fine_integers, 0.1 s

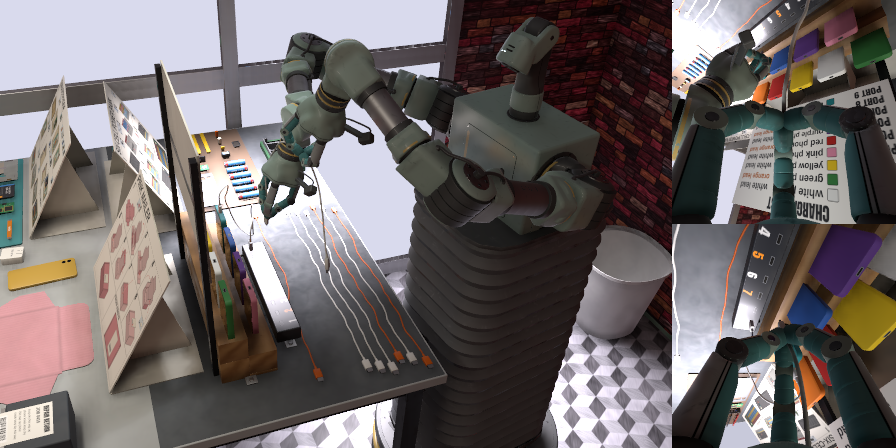R 520 -227 222, 31 -8 -95, 91 -27 32, 0, tips 0 -4 146, 7 2 147, -9 6 147. L 514 -78 442, 18 -39 -91, 29 90 -33, 0, tips 0 7 134, 7 -4 134, -6 -4 134. Base. Camera 1034 943 1116, -41 -70 -59, -87 49 3
52036,-22730,22209,23012,17189,2924,0,0,-394,14635,720,249,14718,-896,551,14664,51388,-7788,44237,3746,28342,-5388,0,0,710,13404,676,-410,13362,-649,-440,13369,0,0,0

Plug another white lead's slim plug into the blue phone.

57100,-25800,24215,24559,15854,1817,0,0,346,14248,-447,-253,14087,157,-55,14083,52176,-9700,42021,-298,29292,-6539,0,0,-1,12889,-140,87,12745,151,60,12769,1,14,2
